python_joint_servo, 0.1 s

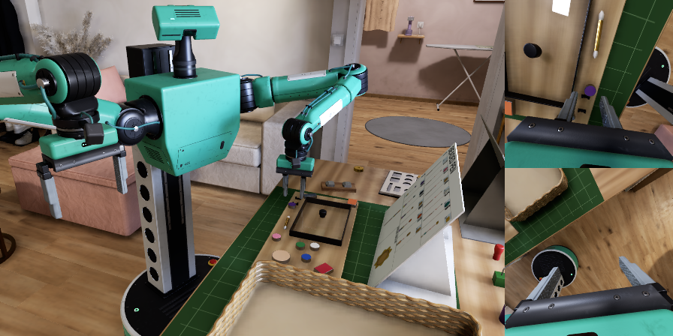R joints 1 112 13 102 115 -98 17, 445 -533 304, 0 0 -100, 0 -100 0, 110. L joints 103 37 -110 128 91 -74 25, 419 118 59, 0 1 -100, -90 -43 0, 42. Torso joints 537. Base. Camera 1054 -788 624, -61 68 -40, 74 67 1
right.servo_j([0.021, 1.962, 0.225, 1.788, 2.011, -1.710, 0.289])
right.gripper.move(0.110)
left.servo_j([1.805, 0.644, -1.917, 2.241, 1.595, -1.300, 0.435])
left.gripper.move(0.042)
torso.move(0.537)
base.move(0.000, 0.000, 0.000)

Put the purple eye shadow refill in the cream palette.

right.servo_j([0.022, 1.963, 0.225, 1.789, 2.011, -1.710, 0.291])
left.servo_j([1.790, 0.636, -1.921, 2.241, 1.578, -1.289, 0.447])
base.move(0.000, 0.000, -0.001)
